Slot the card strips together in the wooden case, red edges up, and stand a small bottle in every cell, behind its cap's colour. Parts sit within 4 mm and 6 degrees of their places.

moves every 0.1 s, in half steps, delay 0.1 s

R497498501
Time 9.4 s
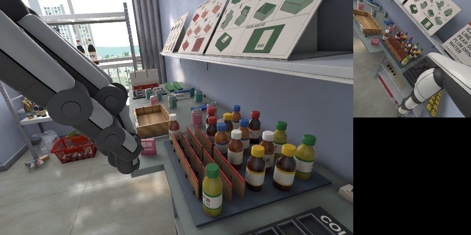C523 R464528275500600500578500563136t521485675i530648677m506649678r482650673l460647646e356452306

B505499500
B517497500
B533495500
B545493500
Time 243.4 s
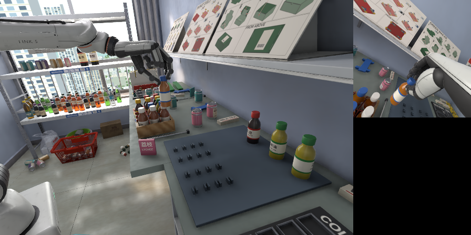C523 R478533423546589509587453517021t522544676i533585678m509587678r485561580l469560572e344499336

R411490558500496504500
R413496559500496506500
R416502556
R428506548
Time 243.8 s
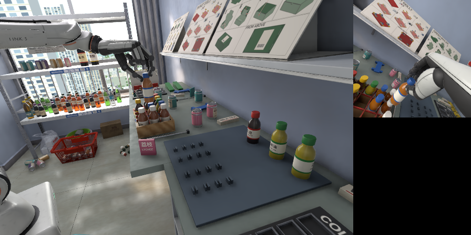C523 R459532436544589510587455518021t522544676i533585678m509587678r485561580l469560572e344499333

R448510532
R471508518
R488504508
R497498501
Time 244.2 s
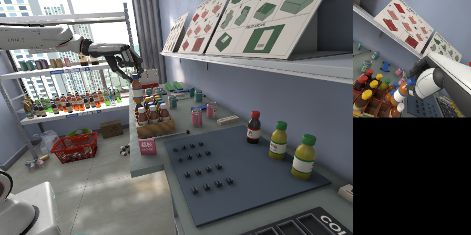C523 R449534442544589510587455519021t522544676i533585678m509587677r485561580l469560572e345499333

hold
hold
hold
hold
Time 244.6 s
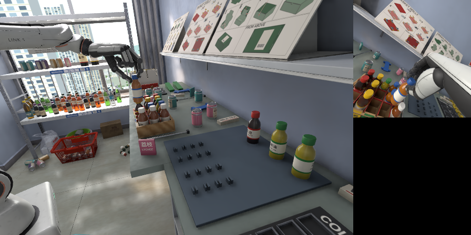C523 R449534442543590510588456519021t522544676i533585678m509587677r485561580l469560572e345499333

hold
R501498498
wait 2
R499498497
R499502497
R498514499502500496500t499518495
R498528499502500494500
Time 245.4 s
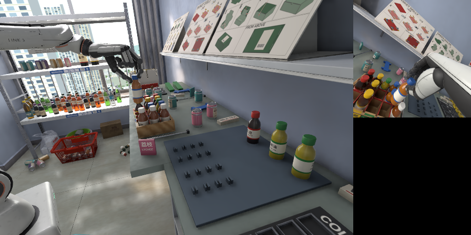C523 R449535443544589511587455519021t521544676i533585678m509587678r485561580l469560572e345499333

R496546498502500494500
R498558499
R501564498
R501562498
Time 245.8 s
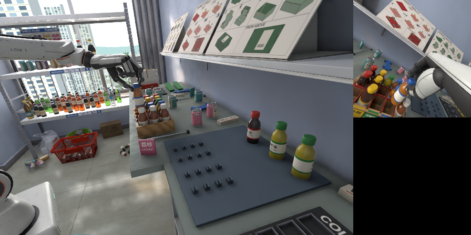C523 R449547443546588511586453518021t521544676i533585678m509587678r485561580l469560572e345499332

R499554497
R498544499
R501548498
R501552498
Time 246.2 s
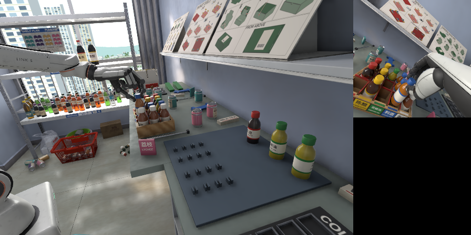C523 R448559443546588511586453519021t520544676i533585678m509587678r485561580l469560572e345499334

R501552498
R498546499
R498534499
R499518497
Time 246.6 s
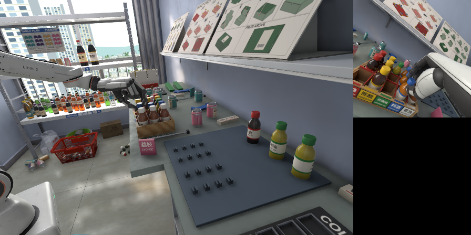C523 R448569443546588511586453518021t520544676i533585678m509587678r485561580l469560572e346499336

R501506498
R501504498500500500500t501517495i499494498m499490496
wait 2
Rt501508498i500497499m500495498
R501502498t500499500i500499500m501500500
Ri500501500m500501500
R501500498t500498500i499502500m500501500
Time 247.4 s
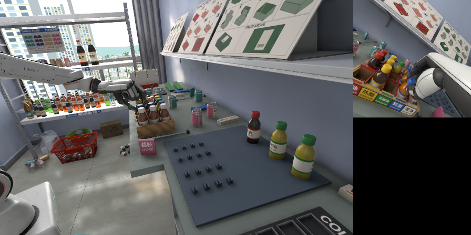C523 R448570443546588512586453518023t520543676i534586678m509589678r485561580l469560572e347499336

R501488498t500498500i499502500m500502500
R501476498t500497500i500503500m500502500
R500466496t500492500i500509500m500507500r500499502l501498504
R500464496t501493500r500497509l500498504
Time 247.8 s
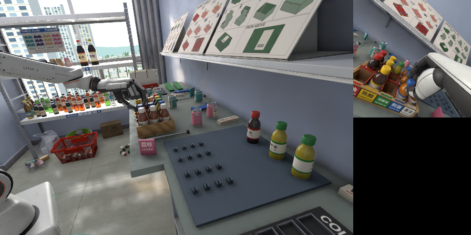C523 R448567443546588511586453518029t520540676i533589678m508592678r485561580l469560572e346499335

R506462490t501496500i500506500r500499507l501497508
R514464482t501500500r500499504l501499505
R528464468r500500503l500500504
R543464453t500501500r500500503l500500502
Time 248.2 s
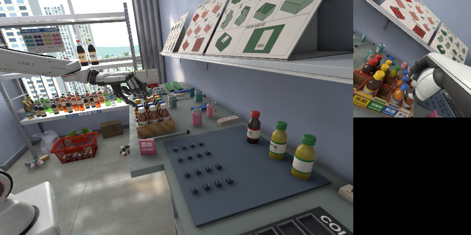C523 R451559440546588512586453519041t521535676i533597678m509597678r485558588l469556580e344499332

R561464441500498500500r500500503l501500502
R573464433501498498500r500500503l501500502
R579464429501498498500l501500502
R579468429501498498500r500499502
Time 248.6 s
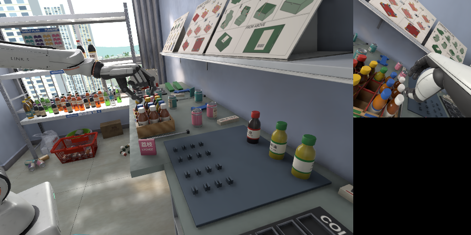C523 R465551428545588512586453520040t521535676i533597678m508597678r486558592l469556583e340500331

R580468427500498496500l501499501
R580470427500498496500r500499501
R579472429501498498500
R576476432501498498500
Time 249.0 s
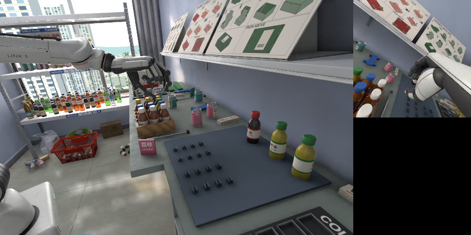C523 R482545413545588513585453522040t521535676i533597678m508597678r486557593l470556584e340499336

R575480434499496497500
R572482435500496496500
R572488437
R571496438500498496500
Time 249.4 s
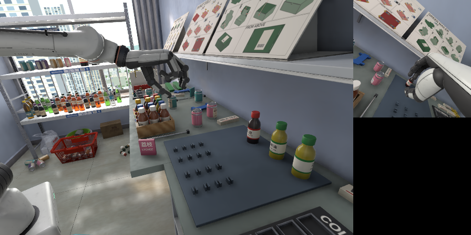C523 R498541399546588515584452525040t521535676i533597678m508597678r486557594l470555584e347499341

R573508439
R578520437501498498500
R581532440501496498500
R583548446500496496500
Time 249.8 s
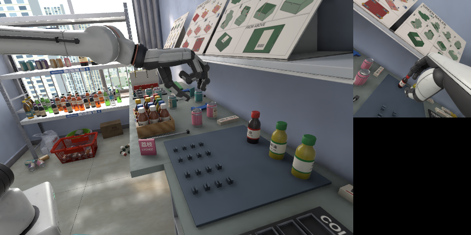C523 R515543386546588516583452527040t521535676i533597678m508597678r486557594l470555584e360499344

R579560455
R576568469502498496500
R572570482
R566562502
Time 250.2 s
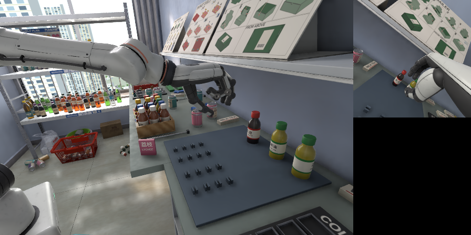C523 R532557377546587517582451529040t521535676i533597678m508597678r486557594l470555584e377503344

R560546523499500497500
R559526542
R556510553
R545498549
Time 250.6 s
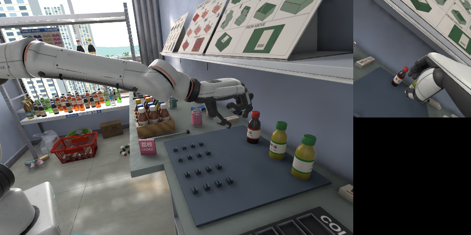C523 R546566382546587517582451530040t521535676i533597678m508597678r486557594l470555584e391509346

R530492538
R514492523
R502496512
hold
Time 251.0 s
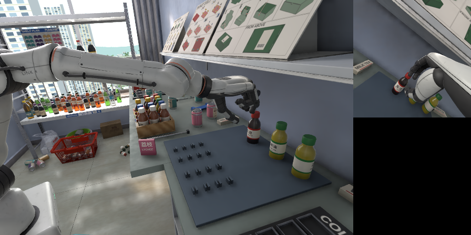C523 R552565388546587516582451530040t521535676i533597678m508597678r486557594l470555584e395511348

hold
hold
hold
R497496503
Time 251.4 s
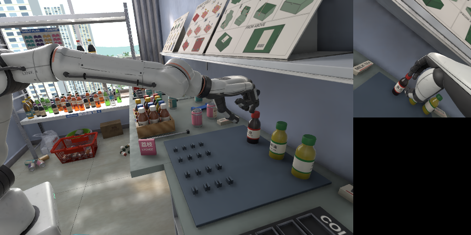C523 R552565389547587517582450529040t521535676i533597678m508597678r486557594l470555584e395511348

hold
hold
hold
R515500506
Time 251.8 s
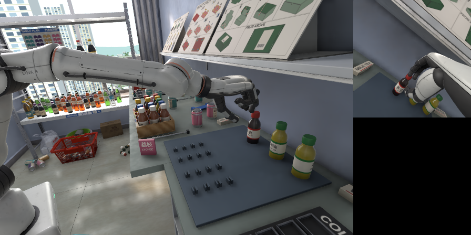C523 R552565389547587517582450529040t521535676i533597678m508597678r486557594l470555584e395511348

R532502511
R546504515
R550502516
R541502515
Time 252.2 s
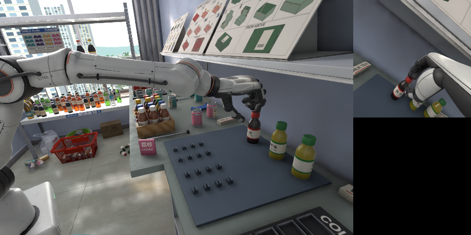C523 R561566392546587517582451530040t521535676i533597678m508597678r486557594l470555584e404518350

R528504510
R516508504
R506516502
R499512502
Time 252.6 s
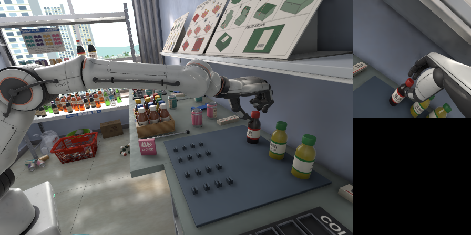C523 R566569394546587517582451530040t521535676i533597678m508597678r486557594l470555584e408521351

hold
hold
hold
R498498499t500502500i500497500m500497500
Rt500504500i500495500m500495500
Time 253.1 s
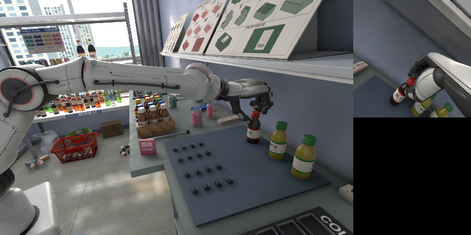C523 R566570394547587517582450529039t521536676i533596678m508597678r486557594l470555584e408521351

Rt500504500i500495500m500495500
Rt500504500i500495500m500495500
Rt500504500i500495500m500495500
Rt500504500i500495500m500495500
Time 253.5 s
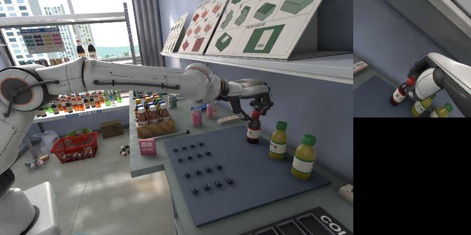C523 R566570394547587517582450529028t521540676i533590678m508590678r486557594l470555584e408521351

Rt500499500i500495500m501495500
Rt500501500i500499500m500499500
Rt501509498i500497499m500497498r500500498l500500499
Rt501517496i499494498m500495497r500500496l501500496
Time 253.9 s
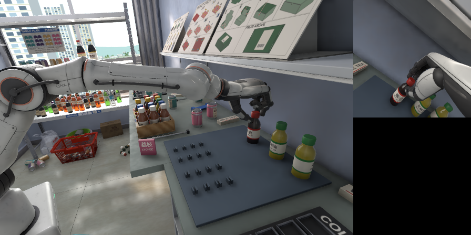C523 R566569394547587517582450529025t521541677i534587678m509587678r486557593l470555584e408521351

Rt502520495i499492497m500492496r500500496
Rt501517495i498491497r500500496l501501496
R498496499t502517495i498490497m499490496r500501496l501501496
R498486499r500501496
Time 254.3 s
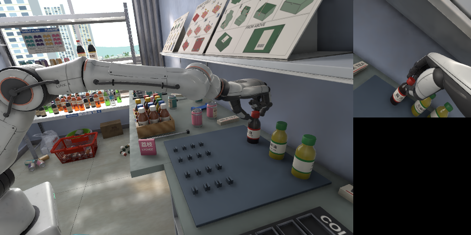C523 R565570394546587517582451529021t521544676i533586678m509587677r486557587l470556579e408521351

R497478497r500501496l500501497
R486476488m500492497r500501496l500501497
R472484473
R459492463t501518495m500493497r500501497l500501497
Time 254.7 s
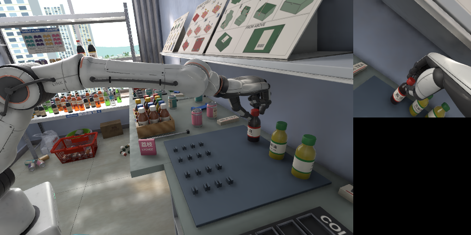C523 R563566391547587517582450529020t522544676i533586678m509585677r486558583l470558575e405518350

R452498459
R447498461r499502498l500501498
R446496463
R441492465
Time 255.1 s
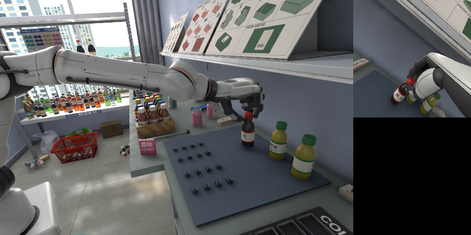C523 R553566382548586517581449529020t521544676i533585678m509586677r486560580l469559572e395511346

R437488465r500502499
R430478471
R428468481
R428452496500502504500
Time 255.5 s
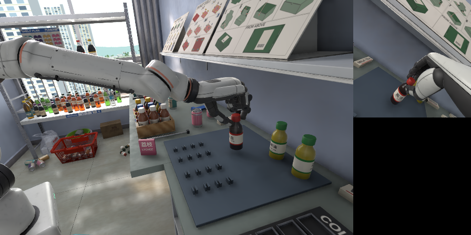C523 R538562376548586517581449529020t521544676i533585678m509585677r486561580l469559572e381504344

R430440512
R429434531
R429436546498502504500
R431442558
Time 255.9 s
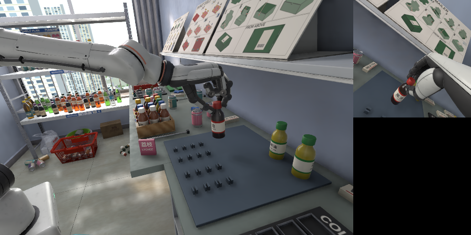C523 R524549382547587516582450527020t521544676i533585678m509585677r486561580l469559572e366500344

R429446566498502504500
R430456570498502504500
R433464574499502502500
R432470576499502502500
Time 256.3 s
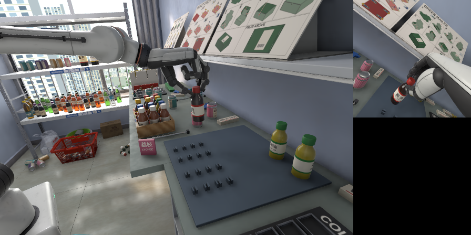C523 R509540397547587515583451526020t521544676i533585678m509585677r486561580l469559572e354499343

R431474578498504504500
R430474579
R430476579501502503500
R430480581501502503500
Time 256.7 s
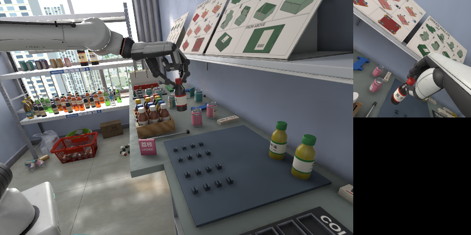C523 R494535414546588513585452524020t521544676i533585678m509586677r486561580l469559572e348499341

R432482580499502502500
R432486580499502502500
R430488581500502504500
R430492581
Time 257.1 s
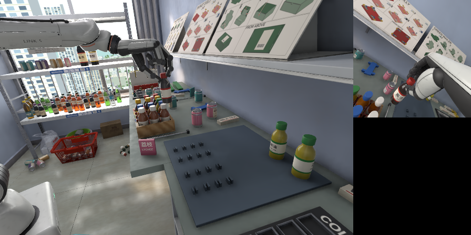C523 R479532431546588512586453522020t521544676i533585678m509585677r486561580l469559572e348499340

R431494582500500504500
R431496582499502502500
R431498582499502502500
R431500582
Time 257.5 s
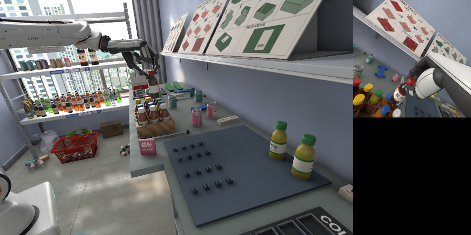C523 R464531449545588511586453520020t521544676i533585678m509585677r486561580l469559572e351499344

R431500582500500504500
R430502581
R430502581498500504500
R433504578
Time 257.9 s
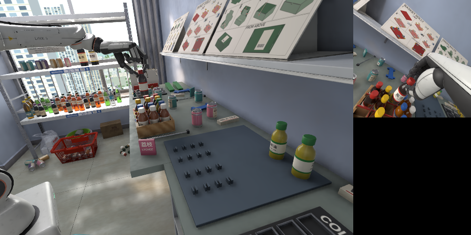C523 R448531467544589510587455519020t521544676i533585678m509585677r486561580l469559572e354499353

R440506572499500502500
R452508554
R466510536
R483506515
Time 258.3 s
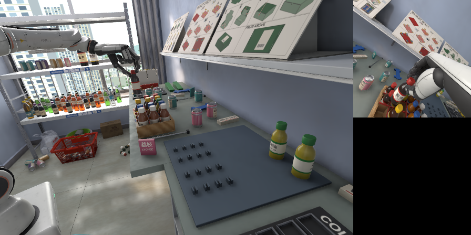C523 R438533479544589510587455519020t521544676i533585678m509585677r486561580l469559572e355501362

hold
R502496496
hold
hold
